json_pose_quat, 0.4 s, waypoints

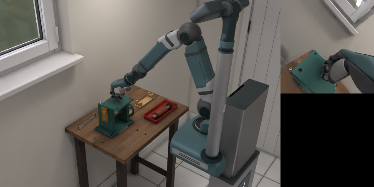R 571 58 249, 10 -3 -99, 99 14 10, 12, tips 15 33 124, 24 61 125, 6 59 126. Base. Camera -555 1240 1266, 54 -66 -52, -77 -64 0
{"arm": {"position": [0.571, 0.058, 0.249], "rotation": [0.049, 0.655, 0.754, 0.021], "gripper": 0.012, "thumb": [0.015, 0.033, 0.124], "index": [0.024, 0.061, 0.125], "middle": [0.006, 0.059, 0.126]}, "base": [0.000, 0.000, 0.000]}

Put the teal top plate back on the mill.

{"arm": {"position": [0.633, 0.019, 0.251], "rotation": [0.053, 0.683, 0.729, 0.022], "gripper": 0.000, "thumb": [0.016, 0.048, 0.119], "index": [0.022, 0.053, 0.122], "middle": [0.006, 0.053, 0.123]}}
